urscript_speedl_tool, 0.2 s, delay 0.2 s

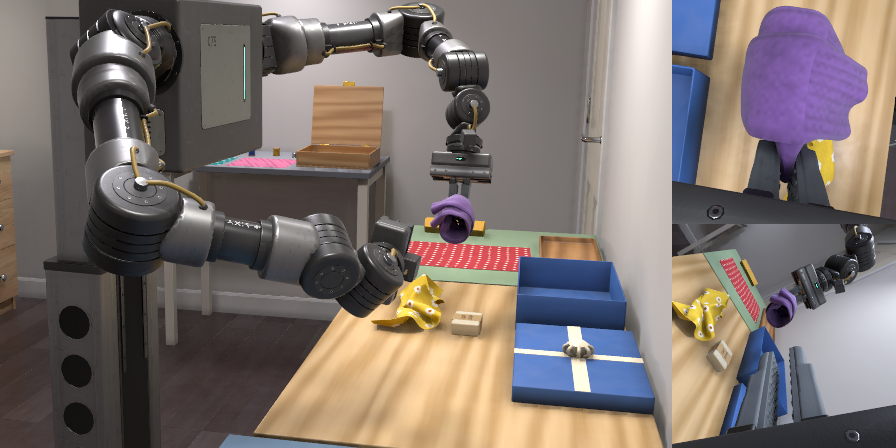R 101 306 1334, 28 0 96, 20 -98 -6, 11. L 230 331 1684, -11 92 -36, -96 0 28, 7. Base. Camera 523, 0 20 98, 100 -1 0

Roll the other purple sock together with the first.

speedl(in_tool([0.000, 0.000, 0.000, 0.00, 0.00, 0.00]), a=5) # right
rq_move(229) # right
speedl(in_tool([-0.169, -0.021, -0.029, 0.01, 0.07, 0.00]), a=5) # left
rq_move(246) # left
set_base([0.000, 0.000, 0.00])
